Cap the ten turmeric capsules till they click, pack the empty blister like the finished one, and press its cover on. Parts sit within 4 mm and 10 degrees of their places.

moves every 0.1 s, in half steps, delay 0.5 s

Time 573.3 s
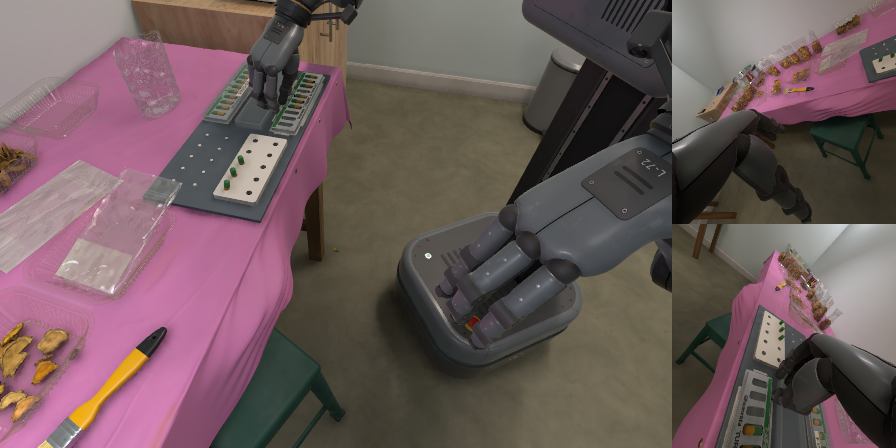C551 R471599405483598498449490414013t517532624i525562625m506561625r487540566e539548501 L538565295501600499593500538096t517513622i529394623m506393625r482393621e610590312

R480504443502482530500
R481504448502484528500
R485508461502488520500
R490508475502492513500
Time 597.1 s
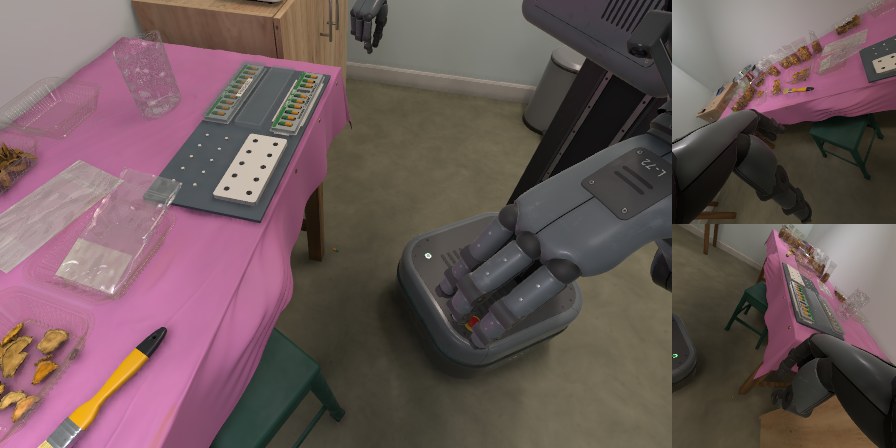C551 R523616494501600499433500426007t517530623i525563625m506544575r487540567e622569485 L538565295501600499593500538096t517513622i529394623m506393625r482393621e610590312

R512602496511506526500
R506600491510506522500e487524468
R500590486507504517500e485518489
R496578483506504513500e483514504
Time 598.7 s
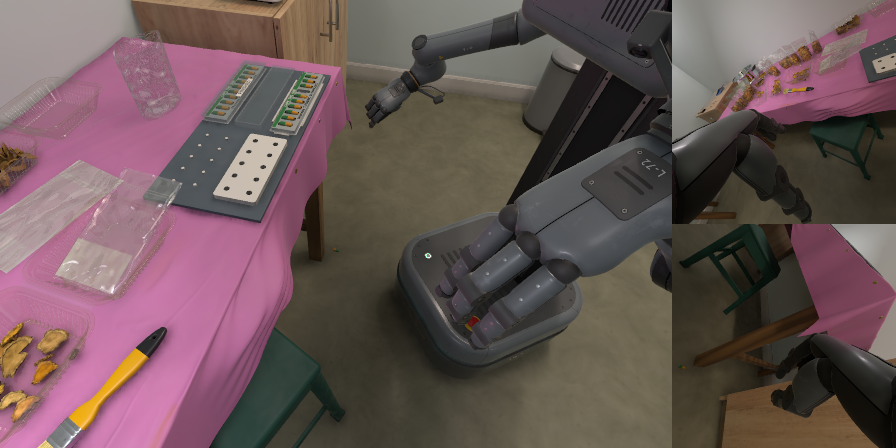C551 R529671494458588521428481433007t517530623i525563625m506544575r487540567e625577468 L538564295501600499593500538096t517513622i529394623m506393625r482393621e610590312

R500524500e502526499 L500524500e496526498
R500530500e500532500 L500530500e499530498
R500538500e500538500 L500536500e500538500
R500544500e498542501 L500542500e501542502
R500548500e496544501 L500550500e507544503
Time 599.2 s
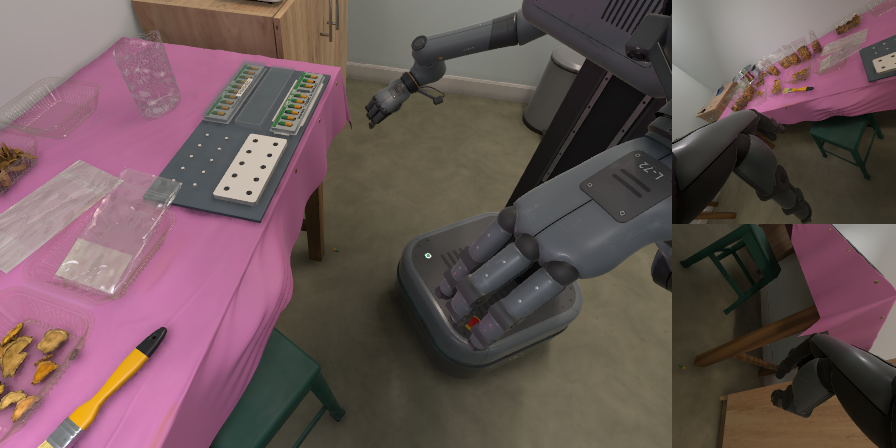C551 R529673494458588521428481433007t517530623i525563625m506544575r487540567e625579467 L538566295501600499593500538096t517513622i529394623m506393625r482393621e610592312

R500548500e494546499 L500550500e508544504
R500546500e497544500 L500546500e505542504
R500542500e498540501 L500540500e501540502
R500540500e500540500 L500540500e502540499
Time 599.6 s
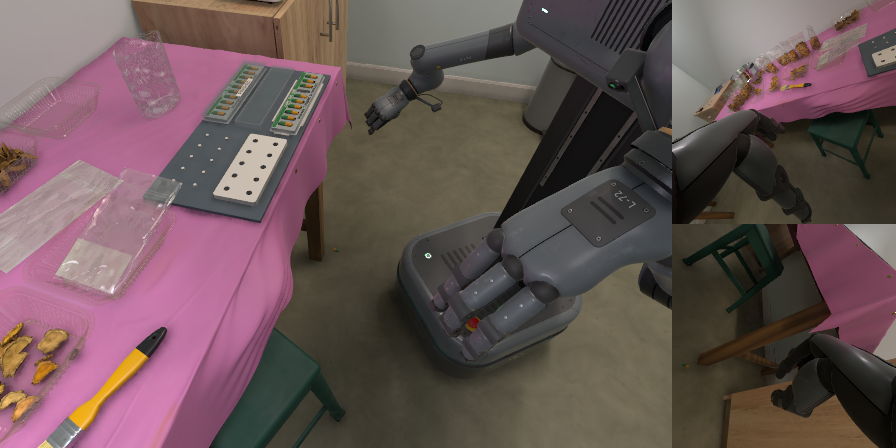C551 R529680494458588521428481433007t517530623i525563625m506544575r487540567e625587467 L538573295500600499593500538096t517513622i529394623m506393625r482393621e610599312

R500536500e502540499 L500538500e499540498
R500538500e502540499 L500540500e499540498
R500540500e500540500 L500540500e500540500
R500540500e500540500 L500540500e500540500
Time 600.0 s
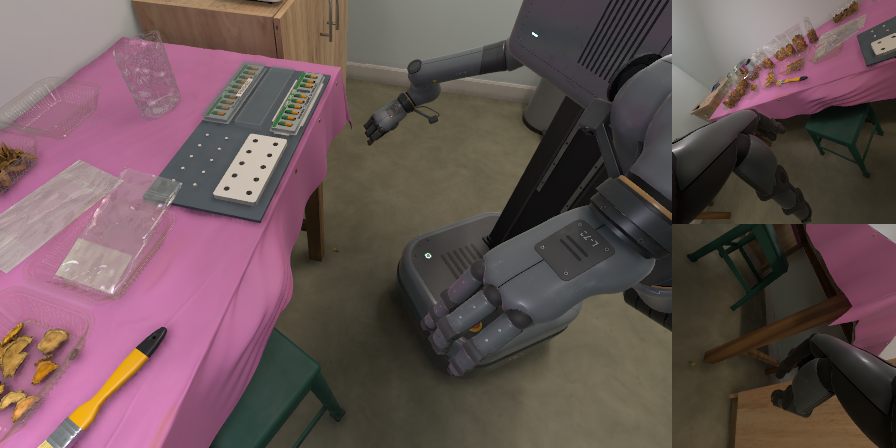C551 R529691494458588521428481433007t517530623i525563625m506544575r487540567e624597467 L538584295501600499593500538096t517513622i529394623m506393625r482393621e611609313

R500538500e501540502 L500538500e497540500
R500540500e500542500 L500540500e500542500
R500542500e500542500 L500540500e500542500
R500540500e500540500 L500540500e499540498
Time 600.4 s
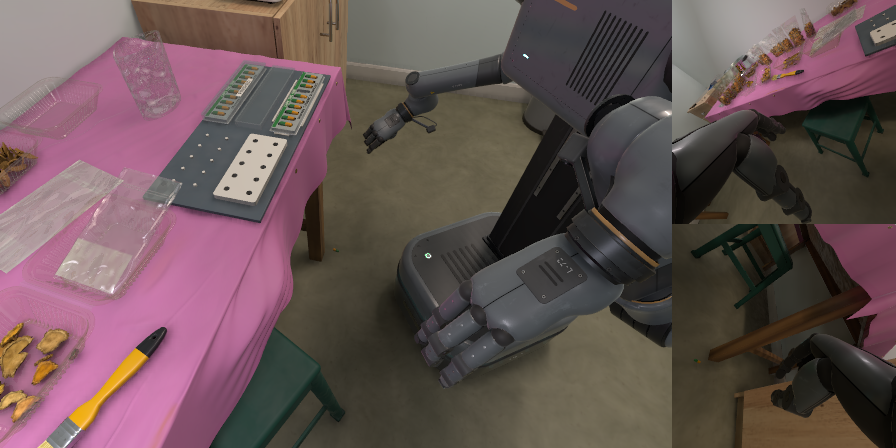C551 R529699494458588521428481433007t517530623i525563625m506544575r487540567e624606467 L538593294501600499593500538096t517513622i529394623m506393625r482393621e612617313

R500542500e498540501 L500542500e501542502
R500542500e498542501 L500542500e501542502
R500540500e500542500 L500540500e500542500
R500538500e502540499 L500538500e499540498
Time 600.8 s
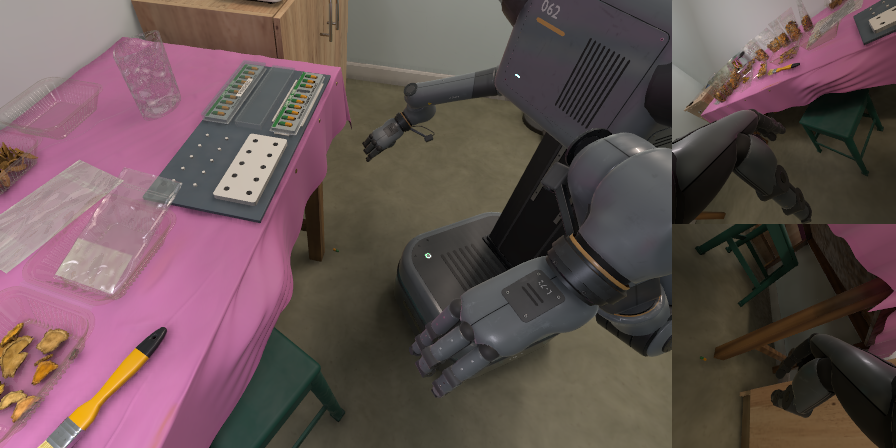C551 R529708494458588521428481433007t517530623i525563625m506544575r487540567e624614467 L538601295501600499593500538096t517513622i529394623m506393625r482393621e611626313

R500538500e500540500 L500538500e499540498
R500538500e501540502 L500538500e499540498
R500542500e500542500 L500542500e500542500
R500542500e500542500 L500542500e500542500
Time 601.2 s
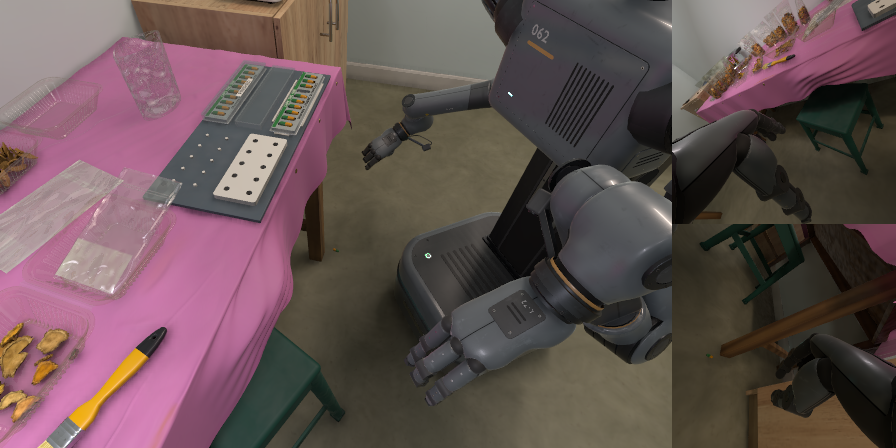C551 R529717494458588521428481433007t517530623i525563625m506544575r487540567e624623467 L538610295501600499593500538096t517513622i529394623m506393625r482393621e611635313

R500542500e500542500 L500542500e501542502
R500538500e501540502 L500538500e500540500
R500540500e500540500 L500540500e500540500
R500542500e500542500 L500542500e500540500
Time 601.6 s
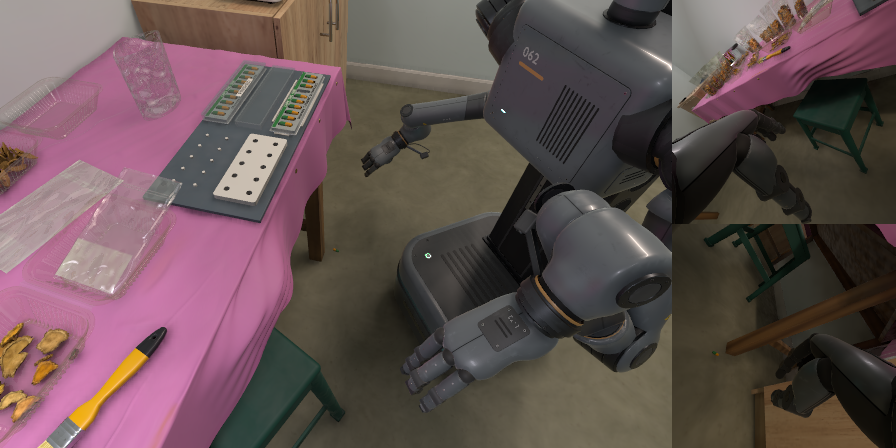C551 R529726494458588521428481433007t517530623i525563625m506544575r487540567e624632467 L538619295500600499593500538096t517513622i529394623m506393625r482393621e611644313

R500542500e500542500 L500542500e500542500
R500542500e500542500 L500542500e501542502
R500540500e500540500 L500540500e500540500
R500538500e500540500 L500540500e500540500
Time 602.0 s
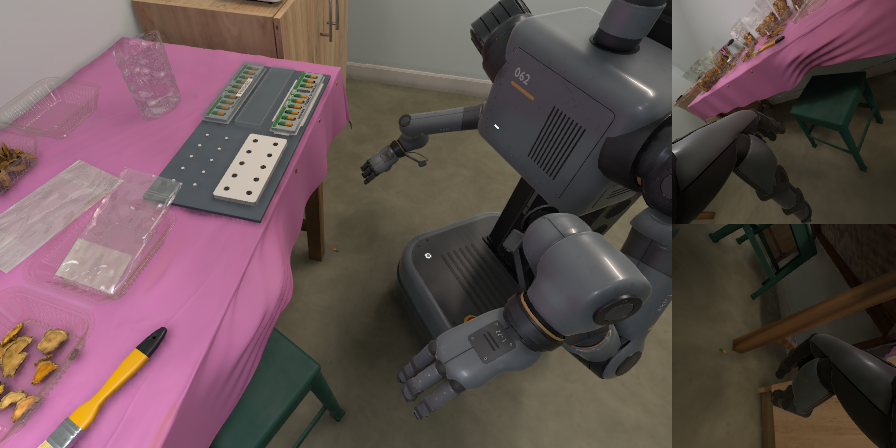C551 R529734494457588521428481433007t517530623i525563625m506544575r487540567e624641467 L538628295500600499593500538096t517513622i529394623m506393625r482393621e611653313

R500538500e500540500 L500538500e499540498
R500540500e500540500 L500538500e499540498
R500540500e500542500 L500540500e500542500
R500540500e500540500 L500540500e498542501
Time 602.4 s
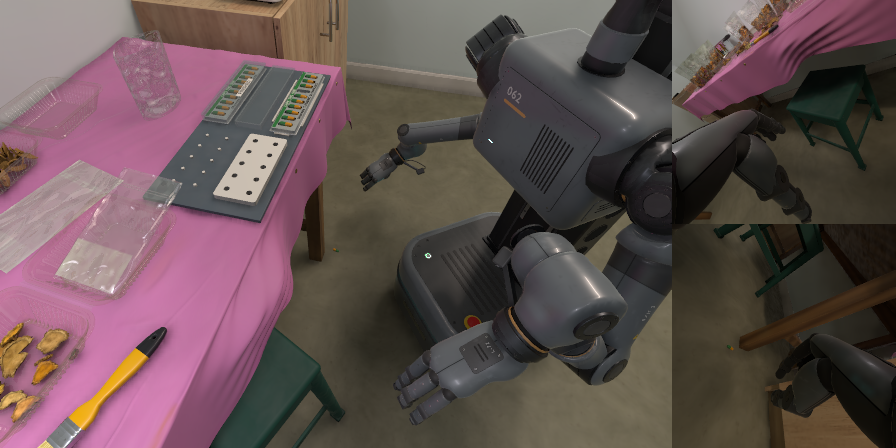C551 R529744494458588521428481433007t517530623i525563625m506544575r487540567e624650467 L538637295501600499593500538096t517513622i529394623m506393625r482393621e611662313

R500536500e503538500 L500536500e497540500
R500530500e506536501 L500530500e492536496
R500524500e506530501 L502524499e491530494
R500516500e503518500 L502516499e496520498
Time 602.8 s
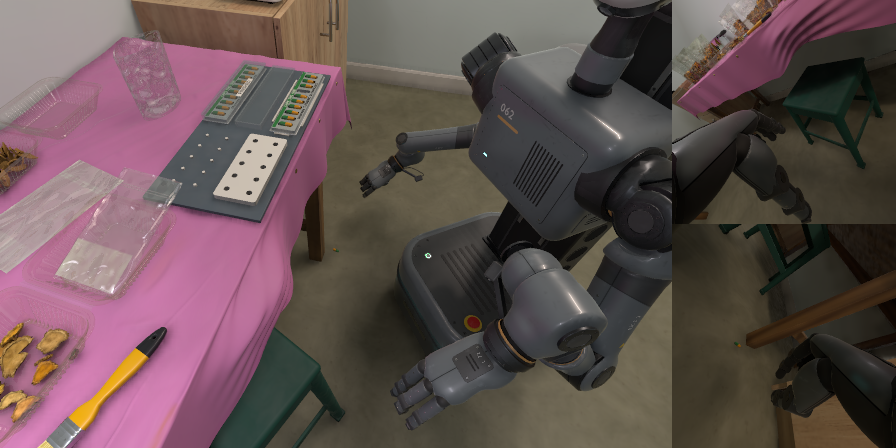C551 R529752494458588521428481433007t517530623i525563625m506544575r487540567e624659467 L538646295501600499593500538096t517513622i529394623m506393625r482393621e611671313

R500508500e500508500 L500508500e500508500
Re500502500
hold
hold
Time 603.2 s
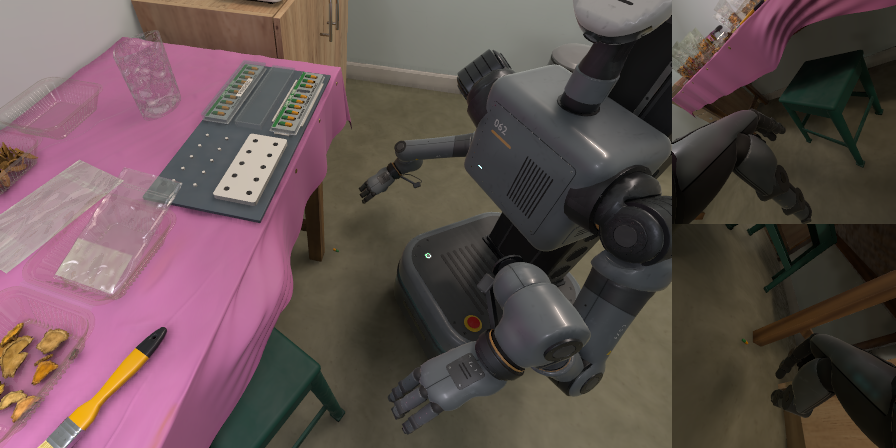C551 R529760494458588521428481433007t517530623i525563625m506544575r487540567e625666467 L538653295501600499593500538096t517513622i529394623m506393625r482393621e610678312

R495510493e495502503
R492520486500502500500e491504509
R484530474e486504515
R478538462500504503500e479504522
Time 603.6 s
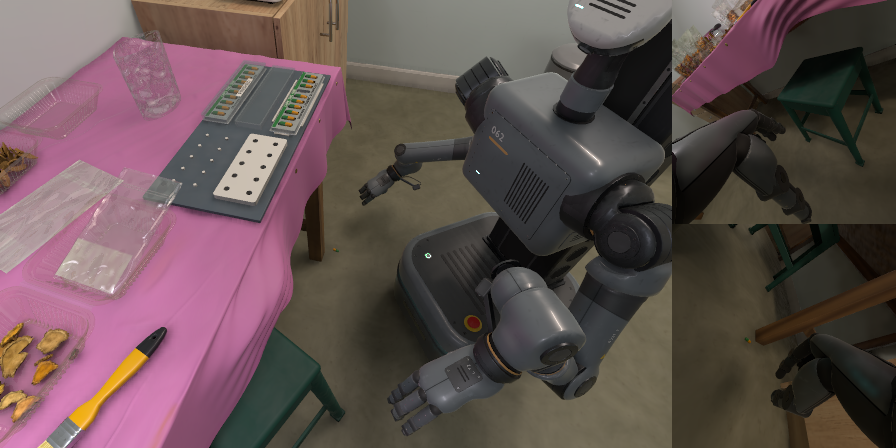C551 R529761494458588521428481433007t517530623i525563625m506544575r487540567e625667467 L538654294501600499593500538096t517513622i529394623m506393625r482393621e610680312

R468540447500504503500e473506528
R463542436501504502500e466510528
R457538432501504502500e463518514
R455536432500506500500
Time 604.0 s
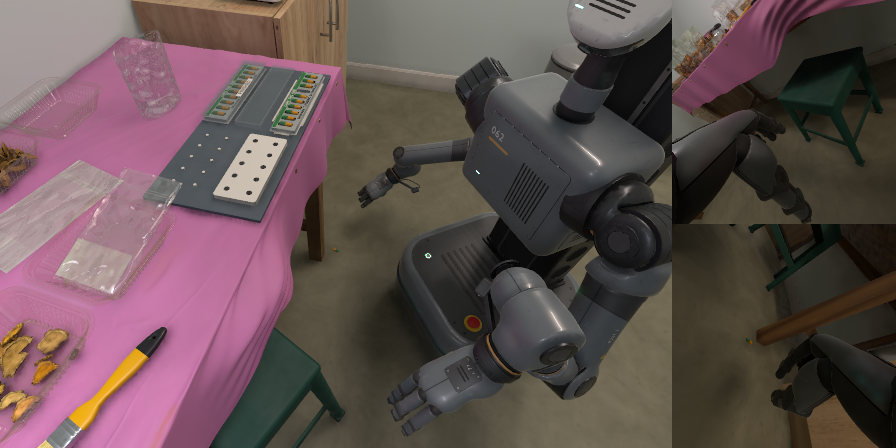C551 R527765491458588521427481434007t517530623i525563625m506544575r487540567e623668469 L538654294501600499593500538096t517513622i529394623m506393625r482393621e610680312

R453534433500506500500
R453536436501504502500
R454536444500504503500
R459536455
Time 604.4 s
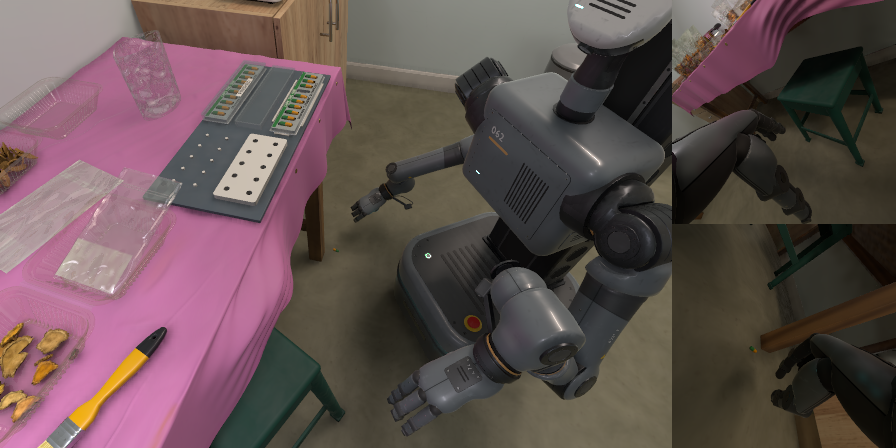C551 R519774478457587523426480436007t517530623i525563625m506544575r487540567e616670474 L538654294501600499593500538096t517513622i529394623m506393625r482393621e610680312

R469532470500502500500
R476526480500502500500
R485518489500502500500
R491512494
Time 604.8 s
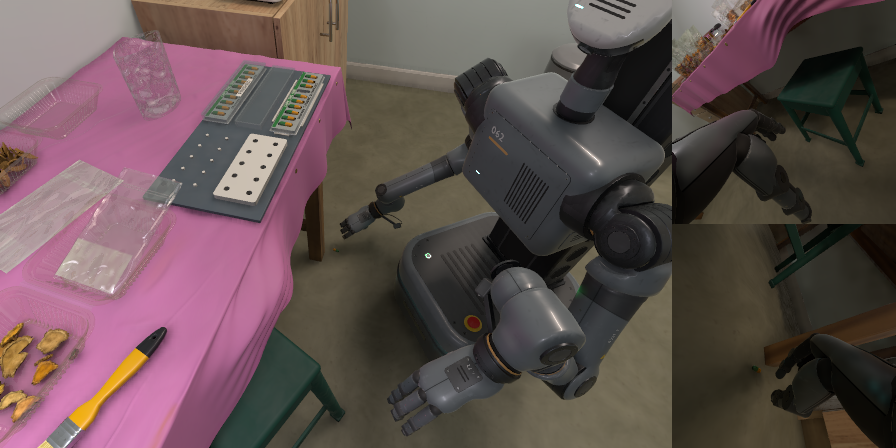C551 R509781465457587524423479439007t517530623i525563625m506544575r487540567e607677469 L538654294501600499593500538096t517513622i529394623m506393625r482393621e610680312

R496506498
hold
hold
hold
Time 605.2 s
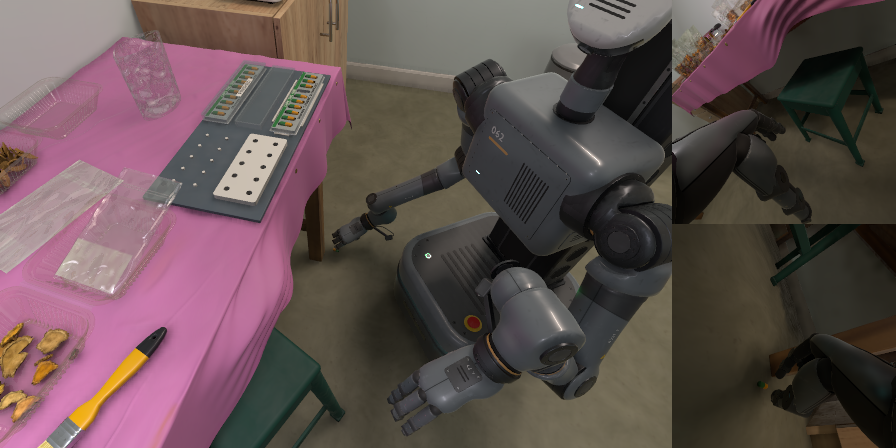C551 R503787460457587525423479440007t517530623i525563625m506544575r487540567e600682461 L538654294501600499593500538096t517513622i529394623m506393625r482393621e610680312

hold
R498502501
R496506501
R493508500
R494510499
R496510501
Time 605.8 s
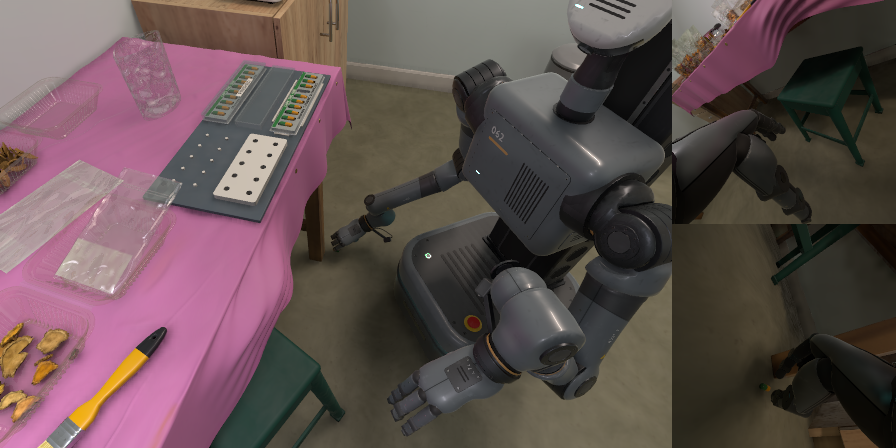C551 R503788459457587525423479440007t517530623i525563625m506544575r487540567e599682461 L538655294501600499593500538096t517513622i529394623m506393625r482393621e610680312

R494510499
R496510501
R499512498
R499512498
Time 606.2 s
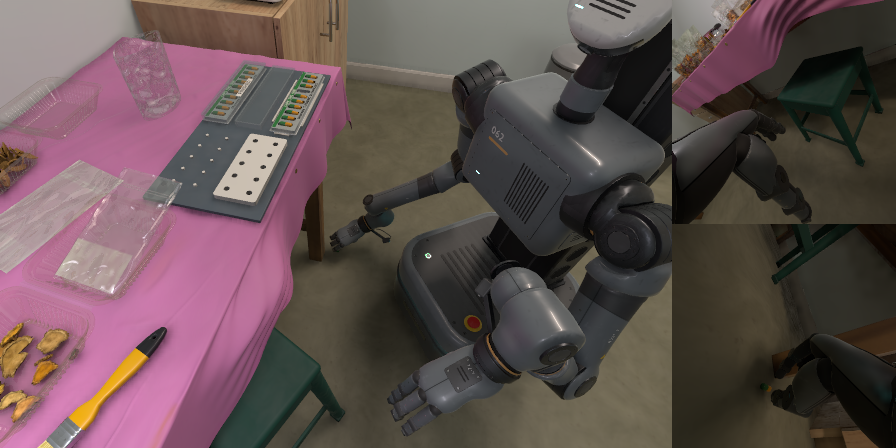C551 R502789460457587525423479440007t517530623i525563625m506544575r487540567e597683459 L538655294501600499593500538096t517513622i529394623m506393625r482393621e610680312

R500512500
R499508498
R500506500
R500504500
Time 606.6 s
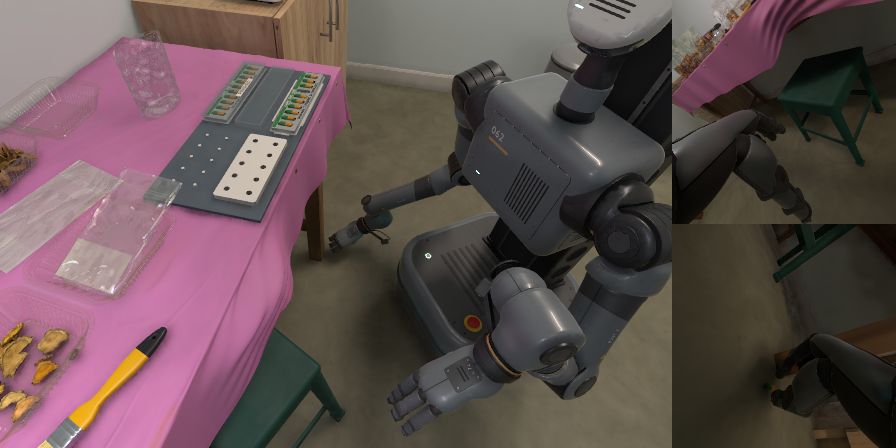C551 R501792459457587525423479440007t517530623i525563625m506544575r487540567e594684457 L538655294501600499593500538096t517513622i529394623m506393625r482393621e610680312

R500504500
R500504500
R500500500
hold
